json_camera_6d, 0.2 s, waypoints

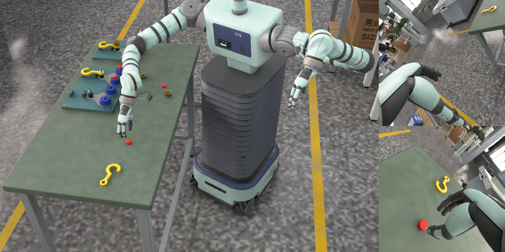R -250 23 1730, 3 75 66, -39 62 -68, 33, tips 13 17 105, 18 63 105, 4 63 105. L 379 -98 1509, 2 75 66, 58 -55 60, 81, tips 13 10 103, 18 -89 104, 3 -89 105. Base. Camera 2022, -2 -75 -66
{"right": {"position": [-0.250, 0.023, 1.730], "rotation": [0.918, 0.245, -0.311, -0.395, 0.617, -0.681], "gripper": 0.033, "thumb": [0.013, 0.017, 0.105], "index": [0.018, 0.063, 0.105], "middle": [0.004, 0.063, 0.105]}, "left": {"position": [0.379, -0.098, 1.509], "rotation": [-0.816, -0.369, 0.444, 0.577, -0.552, 0.602], "gripper": 0.081, "thumb": [0.013, 0.010, 0.103], "index": [0.018, -0.089, 0.104], "middle": [0.003, -0.089, 0.105]}, "base": [0.000, 0.000, 0.000]}

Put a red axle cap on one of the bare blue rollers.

{"right": {"position": [-0.251, 0.036, 1.741], "rotation": [0.918, 0.245, -0.311, -0.395, 0.617, -0.680], "gripper": 0.034, "thumb": [0.012, 0.017, 0.105], "index": [0.018, 0.063, 0.105], "middle": [0.004, 0.063, 0.105]}, "left": {"position": [0.379, -0.098, 1.509], "rotation": [-0.817, -0.370, 0.444, 0.577, -0.552, 0.602], "gripper": 0.081, "thumb": [0.013, 0.010, 0.103], "index": [0.018, -0.089, 0.104], "middle": [0.003, -0.089, 0.105]}, "base": [0.000, 0.000, 0.000]}
